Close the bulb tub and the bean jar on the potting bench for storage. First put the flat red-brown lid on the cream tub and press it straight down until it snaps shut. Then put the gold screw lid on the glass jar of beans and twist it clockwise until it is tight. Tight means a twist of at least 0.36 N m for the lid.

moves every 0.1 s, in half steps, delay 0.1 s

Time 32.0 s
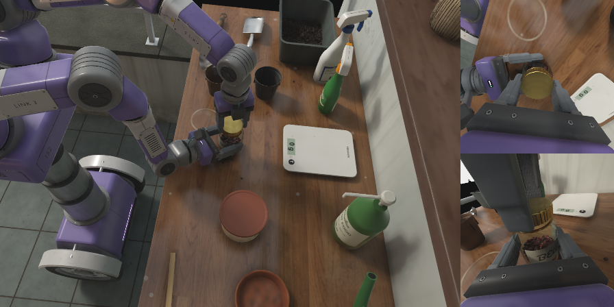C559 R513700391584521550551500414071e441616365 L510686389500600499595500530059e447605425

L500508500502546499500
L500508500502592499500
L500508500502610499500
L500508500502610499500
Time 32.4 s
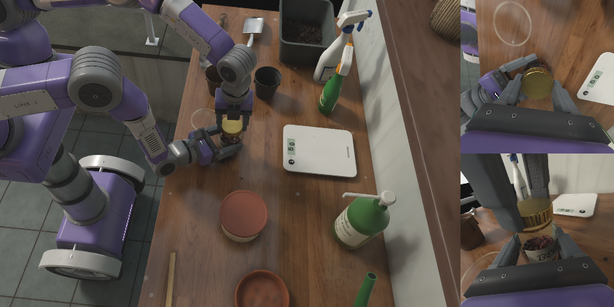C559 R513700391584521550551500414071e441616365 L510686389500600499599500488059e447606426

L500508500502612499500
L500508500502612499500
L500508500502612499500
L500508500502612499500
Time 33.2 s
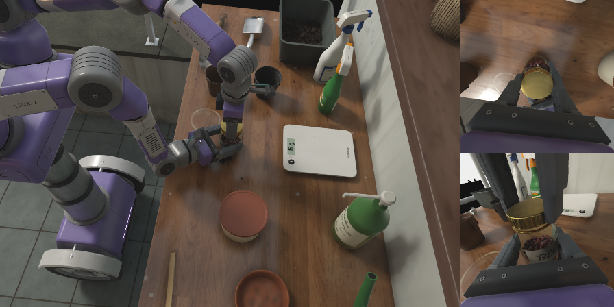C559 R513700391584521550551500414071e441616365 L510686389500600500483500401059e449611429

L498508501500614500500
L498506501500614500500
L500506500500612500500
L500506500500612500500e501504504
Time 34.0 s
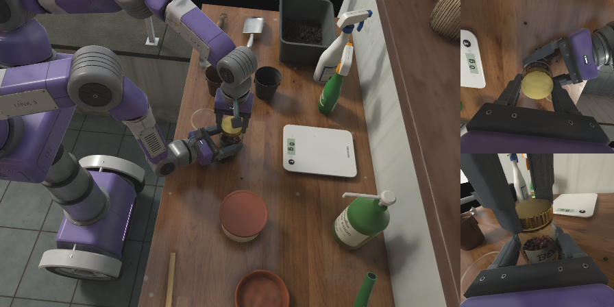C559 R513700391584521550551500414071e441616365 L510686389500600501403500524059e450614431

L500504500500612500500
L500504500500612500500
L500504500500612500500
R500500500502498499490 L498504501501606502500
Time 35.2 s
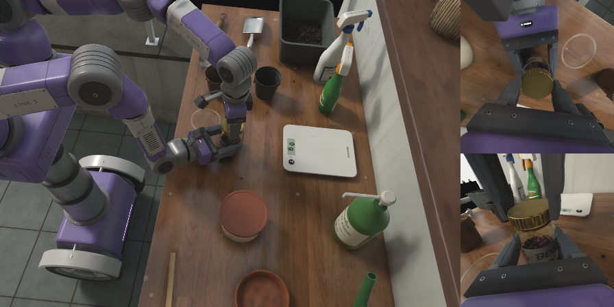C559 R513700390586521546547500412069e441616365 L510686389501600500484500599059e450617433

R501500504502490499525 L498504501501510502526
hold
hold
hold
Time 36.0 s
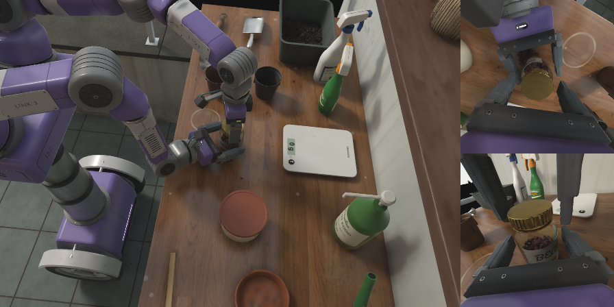C559 R513700391584521550551500414094e441616365 L510687389500600500488500599085e450617433

R485498491 L500486500499502498500
R460492475 L500466500
R438478463 L502448499498500492500
R426464454e493452487 L503442497493500483500
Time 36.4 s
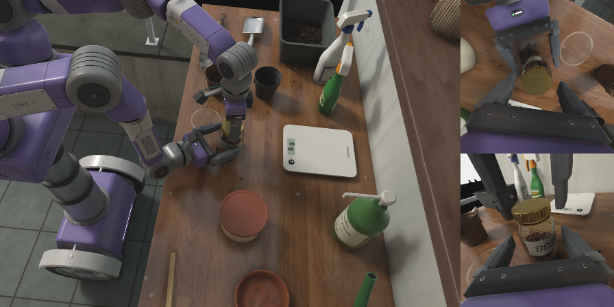C559 R507699388584521550551500414094e441615363 L510682390501600500489500599085e450615434

R430460456 L508444498491500475500
R446462469 L508452500490500472500
R468474480 L506458498491500473500
R485488491 L505464497491500475500
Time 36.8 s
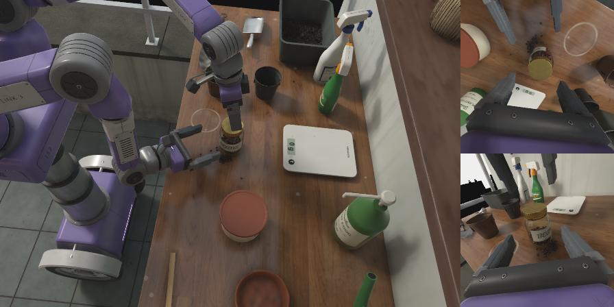C559 R494691380584521550551500414094e439605360 L511671389520598494490508599085e447605443

R497498497 L503474497493500483500
L502488499498500492500
hold
hold
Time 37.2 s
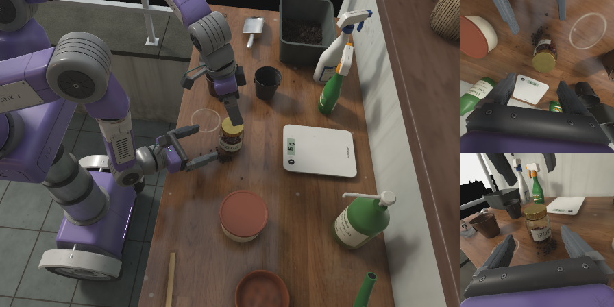C559 R493690379584520550551500414094e439604359 L512666389530595490491513599085e445599449

hold
hold
hold
hold
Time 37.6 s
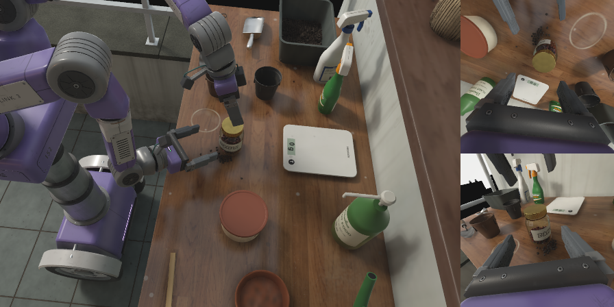C559 R493690379584520550551500414094e439604359 L512666389530595490491513599085e445599449

hold
hold
hold
hold
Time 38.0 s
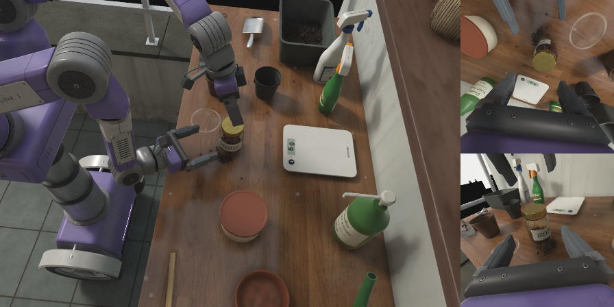C559 R493690379584520550551500414094e439604359 L512666389530595490491513599085e445599449

done
